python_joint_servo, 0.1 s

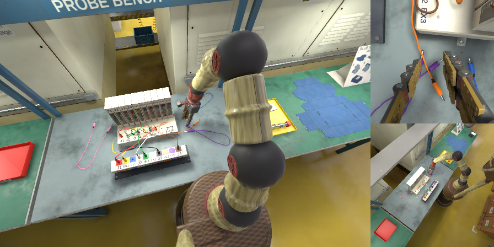R joints 2 19 28 102 22 35 62, 543 47 108, -3 22 -98, 99 14 1, 39. Torso joints 245. Base. Camera 44 176 921, 50 -12 -86, -23 -97 0
arm.servo_j([0.027, 0.331, 0.481, 1.779, 0.387, 0.614, 1.076])
arm.gripper.move(0.039)
torso.move(0.245)
base.move(0.000, 0.000, 0.000)

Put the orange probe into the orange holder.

arm.servo_j([-0.007, 0.330, 0.490, 1.821, -0.047, 0.445, 1.383])
